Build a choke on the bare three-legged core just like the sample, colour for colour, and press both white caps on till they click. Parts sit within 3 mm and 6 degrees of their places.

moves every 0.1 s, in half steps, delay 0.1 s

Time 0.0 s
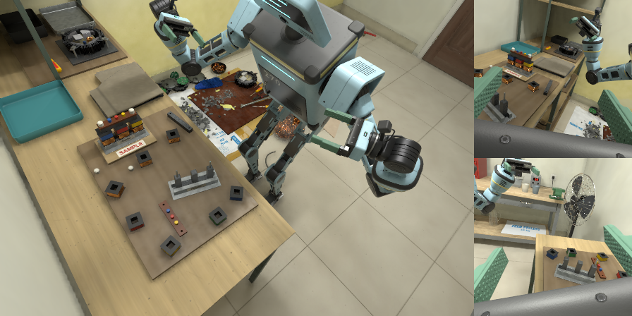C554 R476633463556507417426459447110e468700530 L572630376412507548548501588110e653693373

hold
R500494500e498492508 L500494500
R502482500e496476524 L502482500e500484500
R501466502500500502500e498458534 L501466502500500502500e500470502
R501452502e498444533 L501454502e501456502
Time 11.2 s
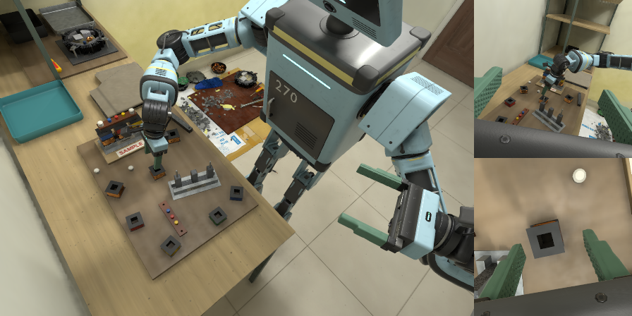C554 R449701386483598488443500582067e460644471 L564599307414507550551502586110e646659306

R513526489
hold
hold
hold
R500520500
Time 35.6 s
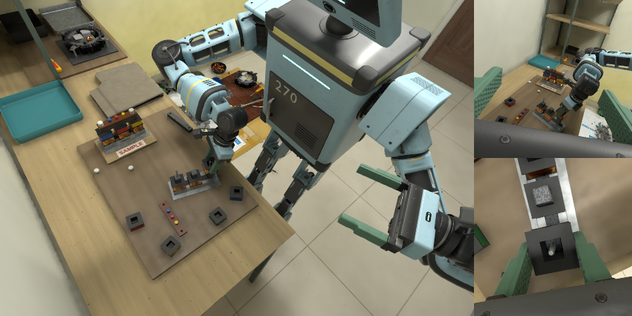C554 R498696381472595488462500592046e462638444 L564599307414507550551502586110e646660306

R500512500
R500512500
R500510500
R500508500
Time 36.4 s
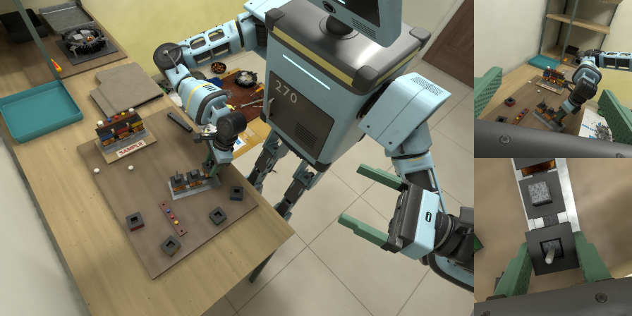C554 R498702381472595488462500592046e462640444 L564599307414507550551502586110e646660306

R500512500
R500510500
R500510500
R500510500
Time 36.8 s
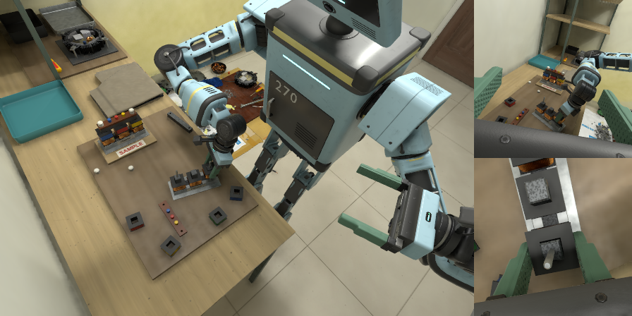C554 R498704381472595488462500592046e463642445 L564599307414507550551502586110e646660306

R500510500
R500510500
R500510500
R500510500
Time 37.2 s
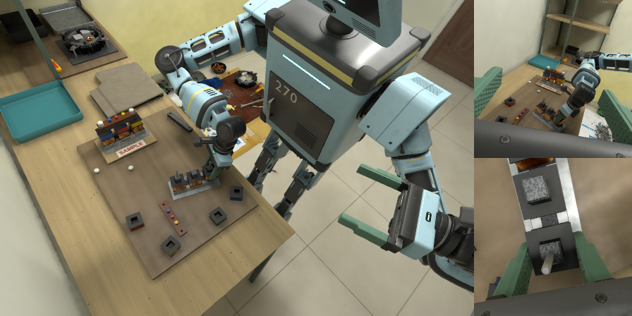C554 R498706381472595488462500592046e463643445 L564599307414507550551502586110e646660306

R500510500
R500510500
R500510500
hold
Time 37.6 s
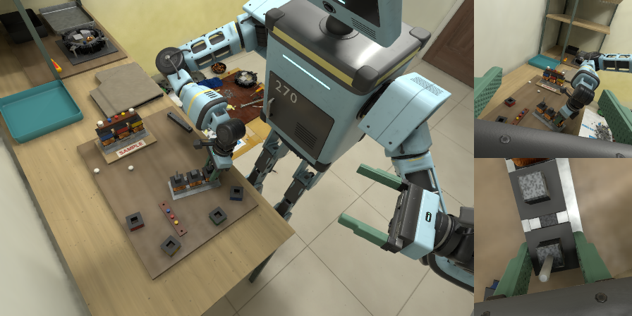C554 R498709381472595488462500592046e464644445 L564599307414507550551502586110e646660306

R500504500500500500500
hold
hold
R500502500500500500512
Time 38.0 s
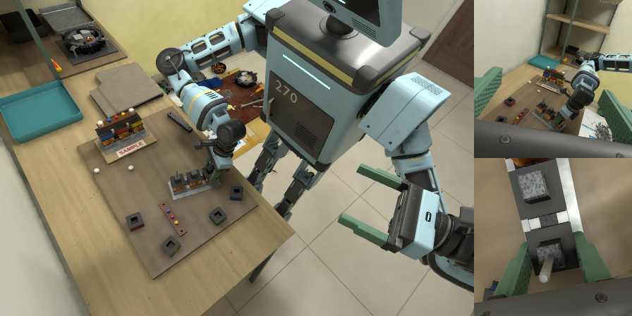C554 R498709381471595488462500592046e464645444 L564600307414507550551502586110e646660306

R500500500
hold
hold
hold
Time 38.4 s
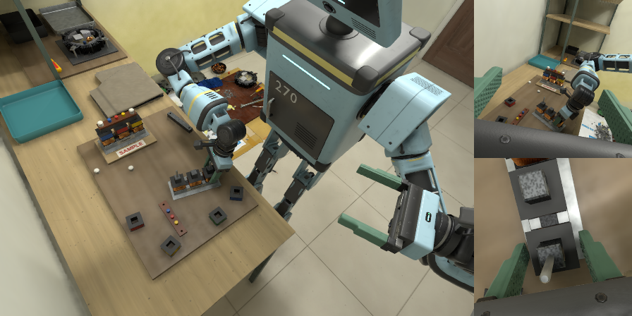C554 R498709381471595488462500592058e464645444 L564599307414507550551502586110e646660306

hold
R500478502e494482499
R500456500500498500500
R500440498500486500500
R502438499500472500500
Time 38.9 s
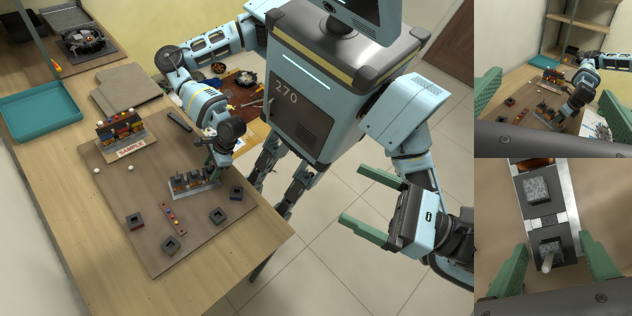C554 R498704381471595488461500592058e463641444 L564599307414507550551502586110e646659306

R500432498500466500500
R503430497500464500500
R513432491500464500500e487452503
R522440485500464500503e494456490
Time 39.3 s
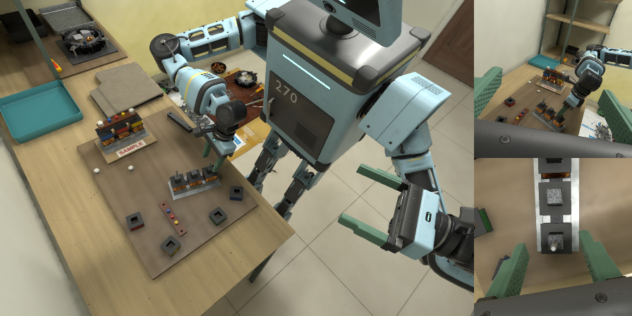C554 R499690380474595482441500581058e460632446 L564599307414507550551502586110e646660306

R539464474500464500500e503476472
R555492468500464500503e513494456
R562510464500466500500
R560518463500466500503
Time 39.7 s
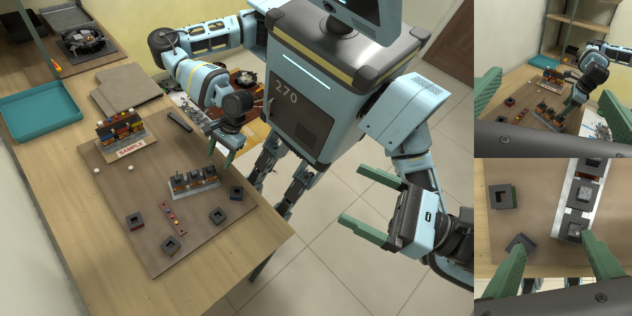C554 R507682376480595475421500562063e460627441 L564600307414507550551501586110e646660306

R557528467500464500500
R553536470498464500500
R543548475498464500500
R531560483500464500500
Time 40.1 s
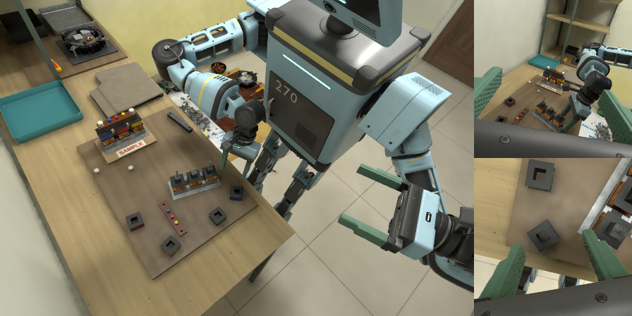C554 R519688368487595471408499539066e465630431 L564599307414507550551502586110e646659306

R516566492500466500500e503524503
R505564497498468500500e499520512
R502554500498474500500
R502540500500482498500
